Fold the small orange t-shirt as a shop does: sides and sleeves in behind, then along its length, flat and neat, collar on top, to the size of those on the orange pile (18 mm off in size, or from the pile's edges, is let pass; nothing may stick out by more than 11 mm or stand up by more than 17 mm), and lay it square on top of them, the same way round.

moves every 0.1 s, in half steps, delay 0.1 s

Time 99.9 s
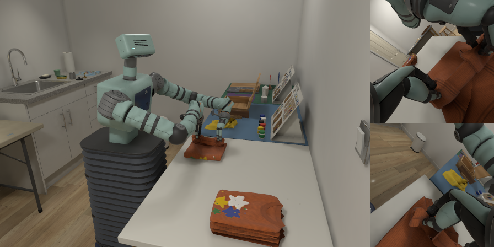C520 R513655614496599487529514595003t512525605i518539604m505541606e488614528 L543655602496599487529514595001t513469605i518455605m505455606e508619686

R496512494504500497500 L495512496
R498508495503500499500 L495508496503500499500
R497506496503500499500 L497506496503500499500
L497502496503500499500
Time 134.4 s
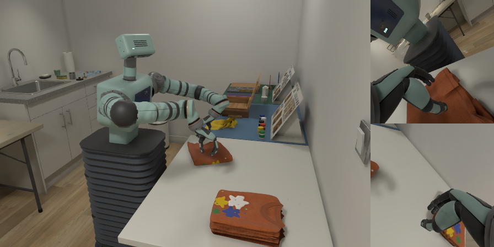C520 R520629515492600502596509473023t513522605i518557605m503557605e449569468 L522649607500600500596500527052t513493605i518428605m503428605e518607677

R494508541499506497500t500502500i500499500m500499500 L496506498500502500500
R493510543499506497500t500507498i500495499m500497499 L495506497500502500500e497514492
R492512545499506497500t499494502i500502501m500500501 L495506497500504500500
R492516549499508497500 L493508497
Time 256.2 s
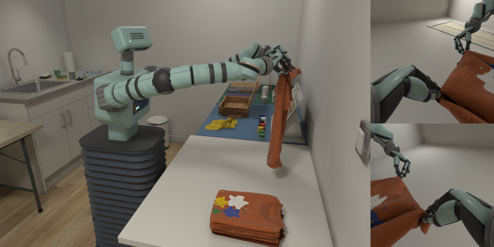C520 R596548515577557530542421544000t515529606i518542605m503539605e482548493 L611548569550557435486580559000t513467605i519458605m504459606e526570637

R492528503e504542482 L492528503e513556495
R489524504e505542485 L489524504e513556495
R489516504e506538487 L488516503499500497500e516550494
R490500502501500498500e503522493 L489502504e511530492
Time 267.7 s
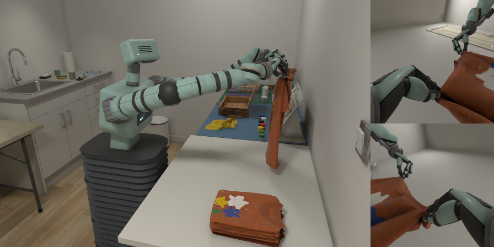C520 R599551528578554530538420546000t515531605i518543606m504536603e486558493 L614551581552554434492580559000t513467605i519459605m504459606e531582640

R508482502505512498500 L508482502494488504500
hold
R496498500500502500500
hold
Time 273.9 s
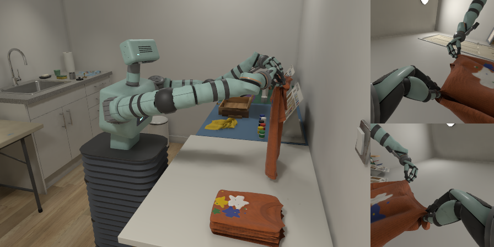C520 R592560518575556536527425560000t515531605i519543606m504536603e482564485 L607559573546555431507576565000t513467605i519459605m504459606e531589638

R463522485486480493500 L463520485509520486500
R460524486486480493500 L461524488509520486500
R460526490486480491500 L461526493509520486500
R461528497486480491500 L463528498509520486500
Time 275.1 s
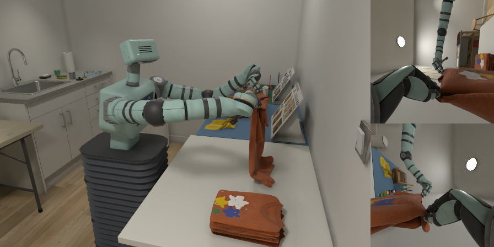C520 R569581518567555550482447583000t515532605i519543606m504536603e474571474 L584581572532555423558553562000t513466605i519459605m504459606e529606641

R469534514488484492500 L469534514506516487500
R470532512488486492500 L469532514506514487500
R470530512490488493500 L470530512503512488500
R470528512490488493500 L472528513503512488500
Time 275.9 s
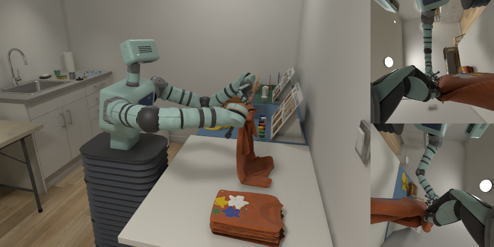C520 R557596523563556554460464584000t515532605i519543606m504536603e469575469 L572596577527555421578536552000t514466605i519458605m504459605e525617647

R478522510492492494500 L478522510504510491500
R480520510494492495500 L481520509503508493500
R481518509494492495500 L481520509503508493500
R481518509494492495500 L481520509503508493500
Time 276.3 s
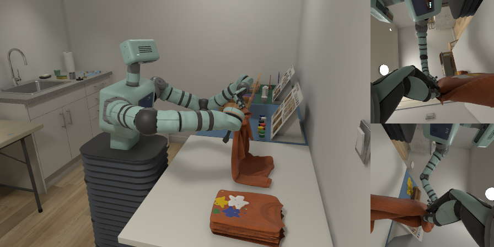C520 R553602525562556555453471583000t515532605i519543606m504536603e468576467 L568601579526555421583529547000t514465605i519458605m504459605e523621649

R483518508494492495500 L483518508502508492500
R483518508494492495500 L485516508501506494500
R483516508495494496500 L485514508503506495500
L489508506
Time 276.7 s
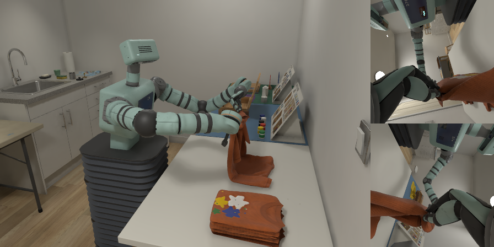C520 R549606526561556556447477581000t515532605i519543606m504536603e467577467 L564606580525555420587524543000t514465605i519458605m504459605e521624651

R495500502498498499500 L495500502501502498500
hold
hold
hold
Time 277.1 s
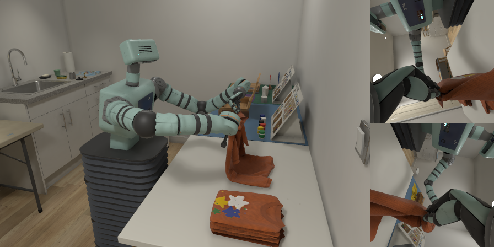C520 R548608527561556557445478581000t515532605i519543606m504536603e466578466 L563608581524556420588522542000t514465605i519458606m504459605e521625652

hold
R499496502 L499496502
L501496503
R499496502
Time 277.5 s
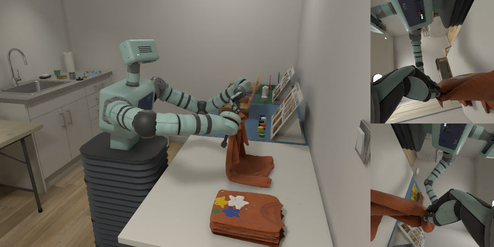C520 R548608527561556557445478581000t515532605i519543606m504536603e466578466 L563607581524556420588522542000t514465605i519458606m504459605e521624652

hold
hold
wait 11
R497498501 L497498501
Re506496505 L497500501
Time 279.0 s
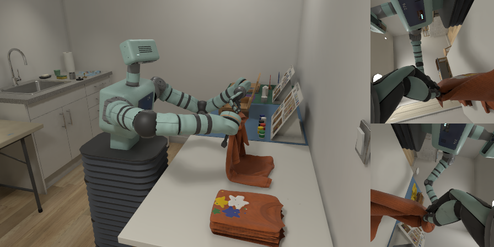C520 R549608527561556557445478581000t515532605i519543606m504536603e467578467 L564607581524556420588522542000t514465605i519458606m504460605e521624652

R497500501e506492507 Le494490495
R497498501e507490510 Le489482495
Re506488511 L496498503e486478493
Re507488514 Le484474492
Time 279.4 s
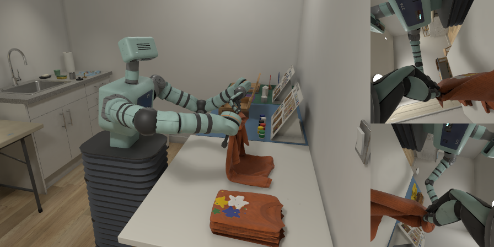C520 R549608527561556557445478581000t515532605i519543606m504536603e467576467 L564608581524555420588522541000t514465605i519458606m504460605e520623652

Re507486514 Le482470492
Re508484517 Le483468490
Re508484517 Le483466490
Re506484516 Le485466491
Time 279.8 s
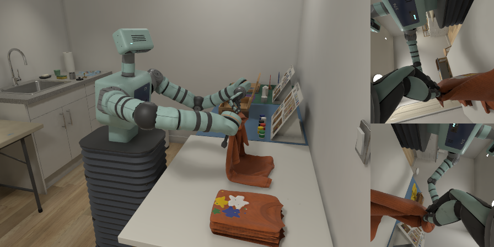C520 R549608527561556557445478580000t515532605i519543606m504536603e467572470 L564608581524555420588522541000t514465605i519458606m504460605e516617650

Re506484516 Le486468491
R497496501e507488514 L497496501e489470490
Re505490513 Le493474492
Re504492511 Le495480496
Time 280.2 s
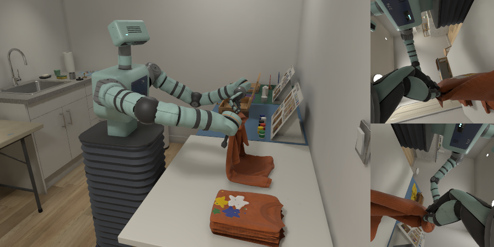C520 R549608527561555557445478580000t515532605i519543606m504536603e467568473 L564608581524555420588522541000t514466605i519458606m504460605e512610649

R497496501 L499496502
hold
hold
hold
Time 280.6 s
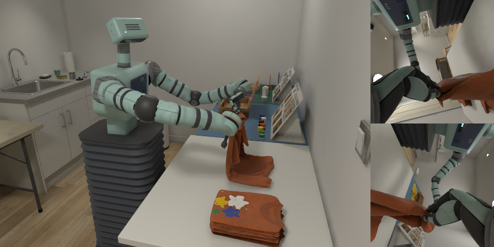C520 R549608527561556557445478581000t515532605i519543606m504536603e467567474 L564608581524556420588522542000t514466605i519458606m504460605e511608648

hold
hold
L496496503
hold
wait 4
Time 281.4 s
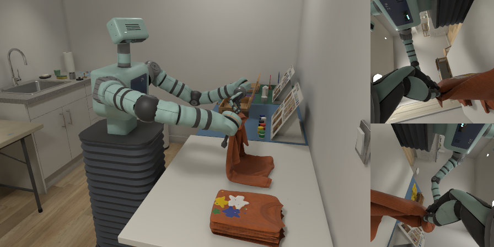C520 R549608527561556557445478581000t515532605i519543606m504536603e467567474 L564608581524556420588522542000t514466605i519458606m504460605e511608649

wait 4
R489504504495496496500 L489504504502504496500
R480512506492494494500 L479510508502508490500
R476514509492492494500 L476514509503508488500
R474514508491490491500 L474516508503508488500
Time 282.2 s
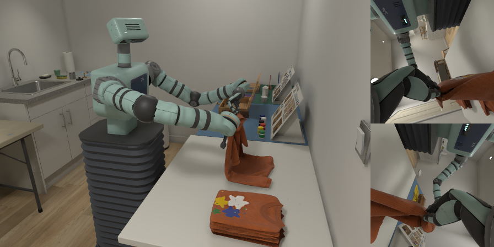C520 R546610528561556556442483580000t515532605i519543606m504536603e466567473 L561610582524556420591517539000t514466605i519458606m504460605e510609650

R474516508491490491500 L474516508503510488500
R474516508491490491500 L473518510503510488500
R473518510489490490500 L473518510504510486500
R472520509489490490500 L473520511504512486500
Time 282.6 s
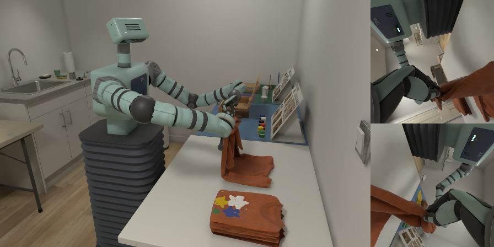C520 R541614529560556557435493576000t515532605i519543606m504536603e464567471 L556614583523556420594507533000t514465605i519458606m504460605e507613652

R467522509489488490500 L471522511504512486500
R466524511487486490500 L466524511503512484500
R466526511485486489500 L466526511504514482500
R464526510486486487500 L465528513506516483500
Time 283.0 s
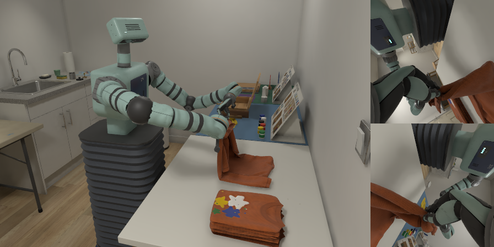C520 R534620531560556558428505570000t515532605i519543606m504536603e462567469 L549620585523555420597495524000t514465605i519458606m504460605e503617655

R462528511486486487500 L464528512507516481500e475516506
R462530511484486486500 L462530511505514480500
R461532513484486486500 L461532513505514480500
R459534512486486487500 L458536514506514483500
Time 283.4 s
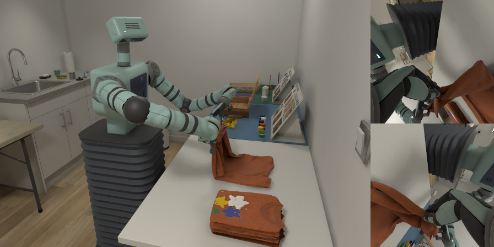C520 R526628533560556558423520560000t515532605i519543606m504536603e459566468 L541627587522555420597480513000t514465605i519458606m504460605e498622657

R459534512485486489500 L461536513506514483500
R459536512484486488500 L461536513504514482500
R459536512484486486500 L459536512505514480500
R459536512486488487500 L459536512505514480500
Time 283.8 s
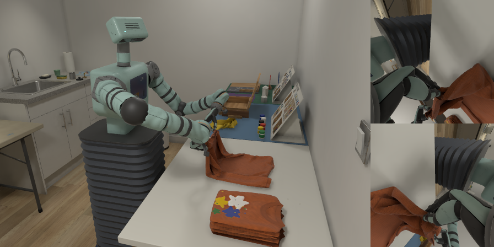C520 R518636536559556558420534549000t515532605i519543606m504536603e458567466 L533636590521555420594466501000t514465605i519458606m504460605e490627660

R459536512486488487500 L461536513506512483500e460526501
R462534511485488489500 L461534513505512485500e457526498
R462534511487488490500 L462534511505512485500
R464532512488488488500 L464534512506512483500
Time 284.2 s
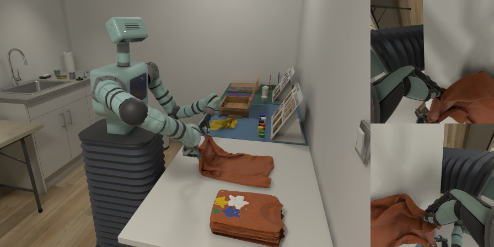C520 R509645538560556558420547537000t515532605i519543606m504535603e457567466 L524645592521556420588454491000t514465605i519458606m504460605e480633660

R464530510487490490500 L464532512503512484500
R464528510489492490500 L466530511502510486500
R466528511492492494500e515496509 L466528511503508488500
R469526510492492494500 L469526510504506491500e463512505
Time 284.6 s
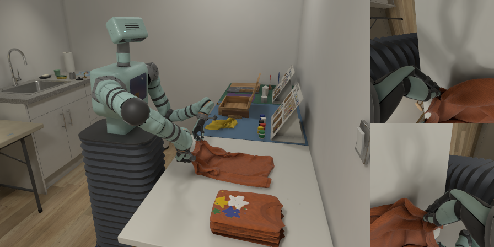C520 R501652540560555558422556528000t515532605i519543606m504535603e458567467 L516652594521555420581444483000t514465605i519458606m504460605e470638660

R470524508492494494500 L472524509503506493500e470506512
R472522509494494495500 L472522509503506493500e467506509
R472520507495494496500 L472520509502504492500e464508501
R472518507495496496500 L473518510501504494500e464508496
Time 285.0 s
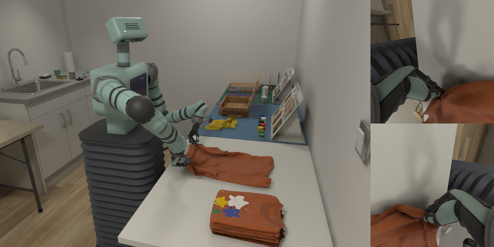C520 R495658542559556558423560521000t515532605i519543606m504535603e462566469 L510658596521556420577440478000t515465605i519457606m504460605e461640661

R472514507495496497500 L474516508502504496500
R474514508495498497500e521496516 L474514508502504496500
R474514508496498498500e509510509 L476512509502502496500
R477510507496498498500e500512500 L479510508502502496500e476500509
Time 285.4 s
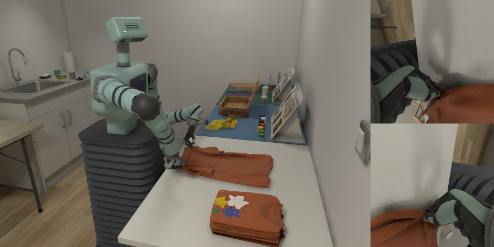C520 R490662543559556558424563517000t515532605i519543606m504535603e466565473 L505662598521556420574437476000t515465605i519457606m504460605e453642661

R485504504e500508500 L485504504e489498510
Le497500505
hold
L499498502
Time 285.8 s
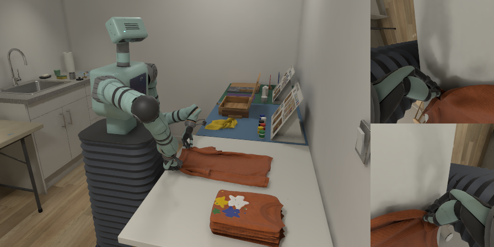C520 R488664544559556558424564516000t515532605i519543606m504535603e466567473 L502663598521556420573437475000t515465605i519457606m504460605e450642662

hold
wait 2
Rt502529485i497480489m501496497 Lt502473486i496520490m500508496
Rt500515493i498492496m500506500 Lt500487494i498508496m499498499
Rt499496498i499509500m500518503 Lt499507499i499491500m500489500
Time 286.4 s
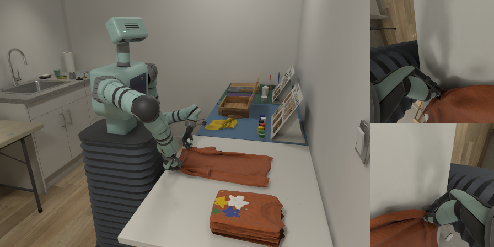C520 R488664544559556558424563516000t514532605i518544606m503535603e466567473 L502663598521556420573437475000t514465605i519457606m504461605e450642662

Rt498487500i500514500m500518503 Lt498515500i500485500m500485501
Rt499485500i500516499m501514501 Lt498518500i499485499m500486500
Rt499489501i500509499m501511500 Lt499512500i499490499m500488500
Rt500496500i500503499m500506500 Lt500504500i499497499m500493500
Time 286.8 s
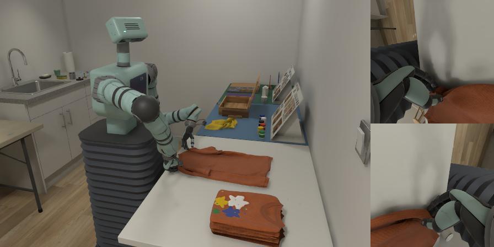C520 R488664544559556558424563516022t513521604i518559606m503554605e466567473 L502663598521556420573437475022t513479604i518442605m503446604e450642662

Ri500499500 Lm500497501
Rt500501500 Li500501501
hold
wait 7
L500500500
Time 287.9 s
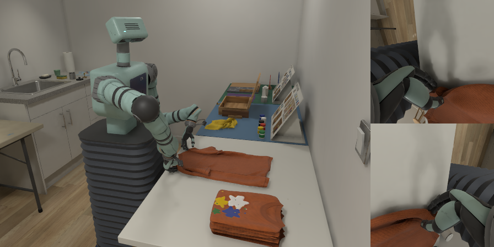C520 R488664544559556558424563516026t512520604i518559605m503559605e466567473 L502663598521556420573437475026t513480604i518442606m503441605e450642662

hold
hold
L497496501
R496496500 L496496503
R483484490 L492484521
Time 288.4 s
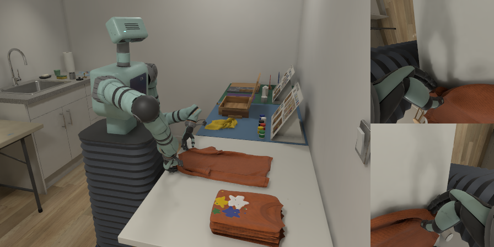C520 R488664544559556558424563516026t512520604i518559605m503559605e466567473 L502664598521556420573437475026t513480604i518442606m503441605e450642662

R469472477502500501500e463480471 L488468539
R472470474506504505500e457478469 L494466537497494507500
R483474474513510510500e449490467 L503472526494488517500
R493476477516514514500e436510463 L511476518494486522500
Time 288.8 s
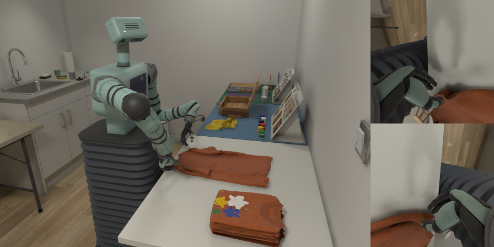C520 R483659539559556558423561520026t512520604i518559605m503559605e459563468 L501658605522556420576439478026t513480604i518442606m503441605e450640669

R496476476517516517500 L513478515494486522500
R498478475517516517500 L512478512494486522500
R502478477517516515500 L512478512493484523500
R504478478519516516500 L512480512493484523500
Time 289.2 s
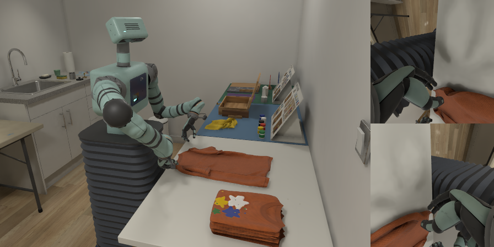C520 R483654533559557558420547536026t512520604i518559605m503559605e445566460 L504654608521556420588453490026t513480604i518442606m503441605e456637676

R507480477519516516500 L512480512493484523500
R508482477518516517500 L511482510493484523500
R510482478518516517500 L512482508493482523500
R509482476518518517500 L512482508493482525500
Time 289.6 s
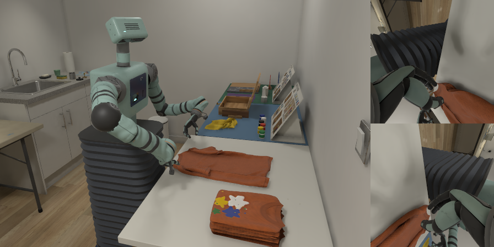C520 R485650528559556558420530552026t512520604i518559605m503559605e437568457 L507650610521556420595470504026t513480604i518442606m503441605e460634680

R507482477518518517500 L512484508493482525500e507496503
R506484478517520517500 L510484507496480522500
R506484478512524517500 L509482504499476522500
R505484480509526518500 L506482505501474521500
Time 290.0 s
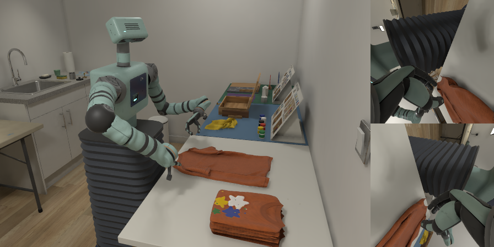C520 R486647523559557557425514564026t512520604i518559605m503559605e432569456 L510647611522556420598486517026t513480604i518442606m503441605e461633682

R504482482509528518500 L506482505501472521500
R503482479509528518500 L509482504501472521500
R503484479509528519500 L511482505502472519500e494502499
R505484480509528519500 L509482504504472520500e492502498
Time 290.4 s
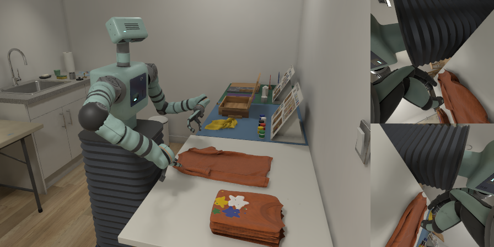C520 R488644517562562547441497581026t512520604i518559605m503559605e428567455 L512643612529562427592503540026t513480604i518442606m503441605e460632683

R507484481509528519500 L509482504503472521500e494502499
R506482478509530519500 L509482504501472521500
R505482480509530518500 L509484504501470521500
R505484480509528518500 L509482504501470521500
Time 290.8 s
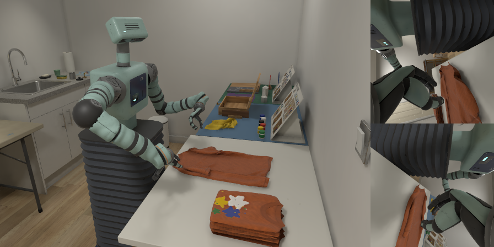C520 R490641512562569538463484591026t512520604i518559605m503559605e424564455 L515640614534569436579516559026t513480604i518442606m503441605e459633683

R505486480509528519500 L510482502503472521500
R507484481509528519500 L510484502503472521500
R506484483509528519500 L512484503501472521500
R506486483507528519500 L510484502502472519500
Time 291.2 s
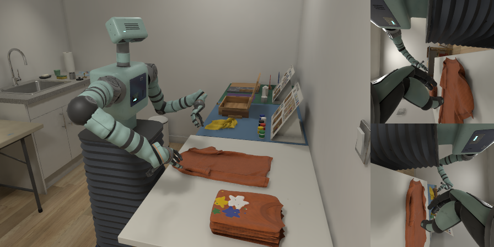C520 R491638508558575531483474595026t512520604i518559605m503559605e421561455 L517637614535575444563525574026t513480604i518442606m503441605e458632684

R506486483508528517500 L508486502502472519500
R506486483509528518500 L510486502501472521500e499502497
R508488484509526518500 L510486502502474519500e502502496
R508488484508526517500 L508486502502474519500
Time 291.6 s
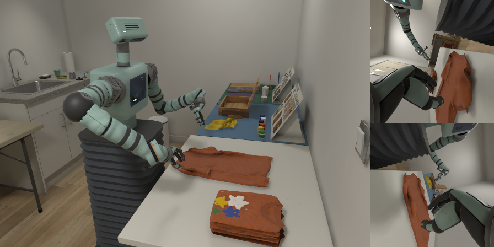C520 R493636503552582523511467594026t512520604i518559605m503559605e418558455 L520634615533582454538533586026t513480604i518442606m503441605e457632684

R507488486508526517500 L509488500502474519500
R506488487508526517500 L509488500502474519500
R507488486508524517500 L508488502502476519500
R506490487508524517500 L507490499501476516500
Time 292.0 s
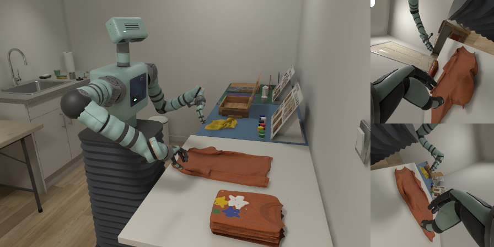C520 R494634499544588518534465587026t512520604i518559605m503559605e416556455 L522632615529588462515535593026t513480604i518442606m503441605e459631685

R506492487506524516500 L507490499501476516500
R506492487506524516500 L507490499503476517500e508500497
R508492488507524514500 L507492499503478517500
R507494490507522514500 L507492499501478516500
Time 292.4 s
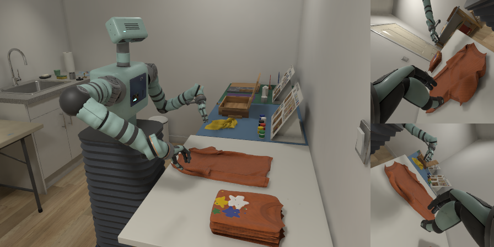C520 R496633496537592516551466579026t512520604i518559605m503559605e416554456 L524631615524592468496534594026t513480604i518442606m503441605e460631685

R505494489507522514500 L507492499501478516500
R507492490507522514500 L507492499501478516500
R506494492506522516500 L507494499502478514500
R506496492506522516500 L505494498502478514500
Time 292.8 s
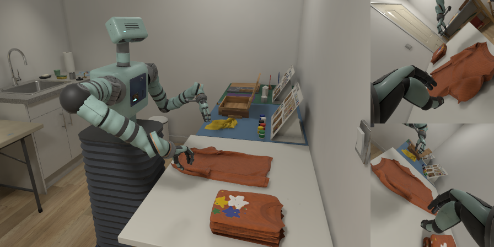C520 R497632494529595515568469566026t512520604i518559605m503559605e416552456 L526630614517595473476531592026t513480604i518442606m503441605e463630686

R506496492505520513500 L505494498502480514500
R503496495503512508500 L503496499502488510500
hold
hold
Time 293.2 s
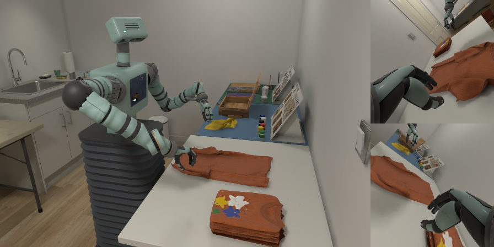C520 R499632492521597515579474555026t512520604i518559605m503559605e418550456 L527630614511597477460526588026t513480604i518442606m503441605e466628686

L499496502498500499500
hold
hold
Le511476529
